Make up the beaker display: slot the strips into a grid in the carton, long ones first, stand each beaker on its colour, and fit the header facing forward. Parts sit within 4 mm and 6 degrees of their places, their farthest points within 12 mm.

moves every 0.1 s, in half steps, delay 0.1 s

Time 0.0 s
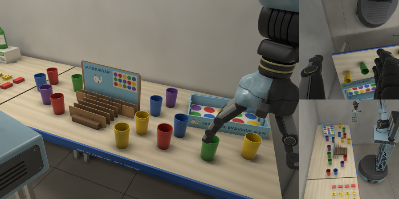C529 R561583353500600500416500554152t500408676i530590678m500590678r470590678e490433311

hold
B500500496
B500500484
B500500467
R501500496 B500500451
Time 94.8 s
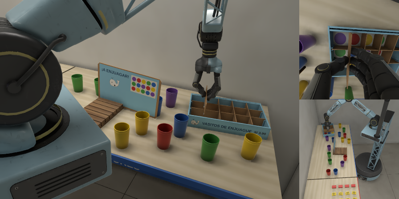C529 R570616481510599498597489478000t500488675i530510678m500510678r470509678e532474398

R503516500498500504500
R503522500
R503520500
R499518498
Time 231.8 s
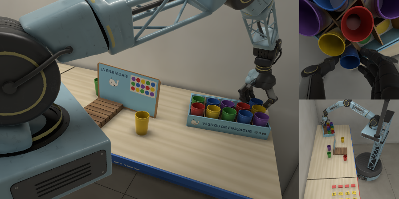C529 R630623480520597517441498581062t500457676i530541678m500543678r470540678e546499396

R488454504
R477452506498498501500t500499500i500501500r500501500
R449464511497494503500
R421476518498492504500m500501500
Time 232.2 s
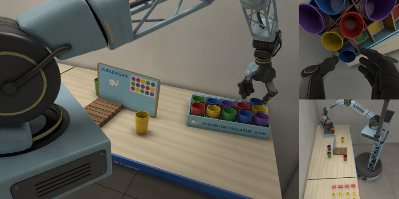C529 R625614481519597516440498580061t500457676i530541678m500541678r470541678e543491396

R400488523498490504500t500499500i500501500
R392492523495490504500i500501500r500501500
R390496523495490504500t500499500
R390498523495492504500t500498500i500501500m500501500r500501500
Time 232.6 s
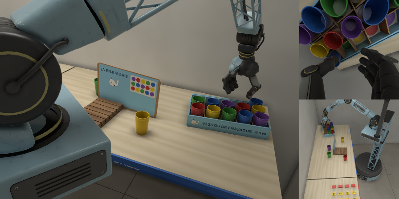C529 R607613485516597516435499576062t500456676i530542678m500542678r470542678e538482398

R390500523495490504500i500501500r500501500
R388500524495490504500t500499500
R388500524498490504500
R387498523498492504500t500499500i500502500m500501500r500502500
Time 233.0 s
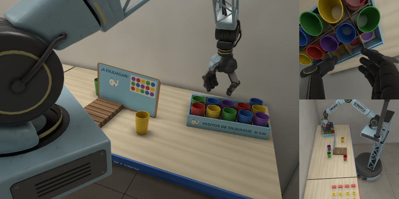C529 R582613491513598514430499571064t500455676i530542678m500543678r470542678e527472403

R390498523495492504500
R388500524495490504500m500501500e449476529
R389500526495490504500t500499500m500501500
R390500523497492503500i500501500m500501500
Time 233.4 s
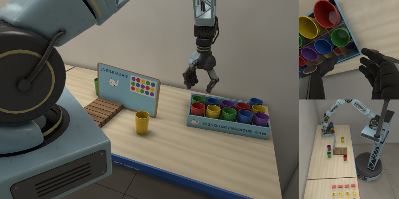C529 R559613495510599513425499566065t500454676i530544678m500543678r470544678e516467408

R390498523497492503500t500499500m500501500
R388500524495490504500t500498500i500501500m500502500r500501500
R388498524495490504500
R390498523495490504500i500501500r500502500
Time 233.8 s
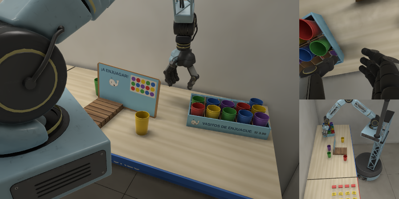C529 R537613500508599511421500562068t500453676i530545678m500545678r470544678e506463413

R390498523497490503500r500501500
R388500524497490503500t500499500i500501500m500501500r500501500
R388500524497492503500i500501500
R388500524495492504500t500499500m500501500r500501500
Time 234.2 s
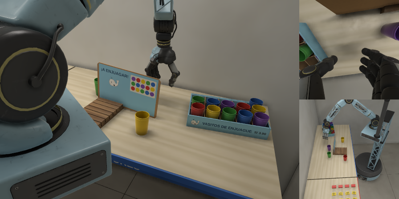C529 R517613504506599510418500557069t500453676i530545678m500545678r470545678e499462417

R388500521495492504500i500501500
R390500523497490503500t500499500i500502500m500501500r500502500
R388498524497490503500
R388498524497490503500t500498500m500501500
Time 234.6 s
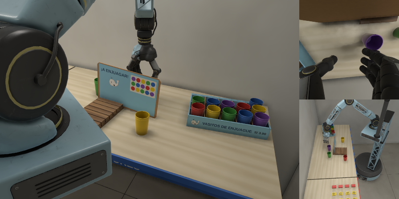C529 R495613509504600507415500552071t500452676i530546678m500546678r470546678e489461422

R388500524497490503500m500501500
R388500524496490501500m500501500
R388500524496492501500m500501500
R388500524497492503500i500501500m500502500r500501500
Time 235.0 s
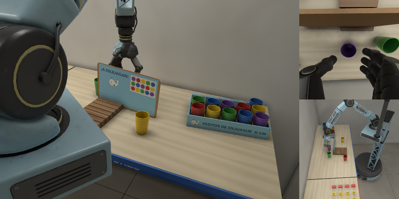C529 R469612514503600504411500546073t500451676i530547678m500547678r470547678e475463428

R390502523497490503500m500501500
R391504522495490504500m500501500
R397510522496490501500
R414516518496492501500t500499500i500501500r500501500
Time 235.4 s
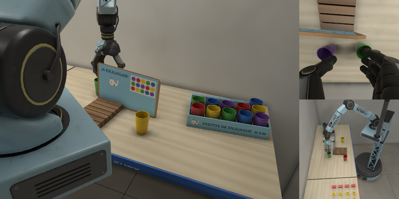C529 R448614518501600501408500540074t500450676i530548678m500548678r470548678e466467434

R443520513498494501500
R471524506
hold
R497506500
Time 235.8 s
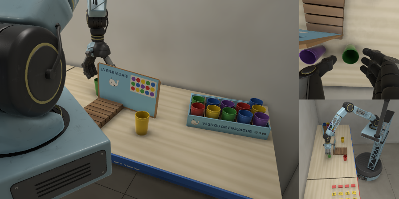C529 R440618520501600500407501537074t500450676i530548678m500548678r470548678e462471437

hold
hold
Rt500501500
R498508501i500499500m500499500r500499500
R497518503t500502500i500498500m500498500r500498500
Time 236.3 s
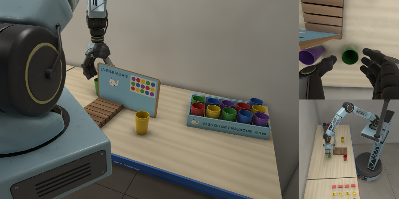C529 R440618520500600501407500537074t500450676i530548678m500548678r470548678e462471437

R497526503i500499500m500499500r500499500
R498524501t500505500i500498500m500498500r500498500
R500522500t500503500i500497500m500497500r500497500
R502520499t500505500i500494500m500494500r500494500
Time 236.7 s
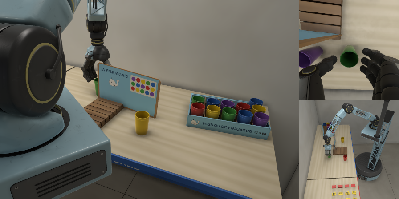C529 R439622521500600500407500537071t500452676i530547678m500547678r470547678e461474439

Rt500507500i500491500m500491500r500491500
Rt500510500i500489500m500489500r500490500
Rt500502500i500499500m500499500r500499500
R500500500t500505500i500498500m500498500r500498500
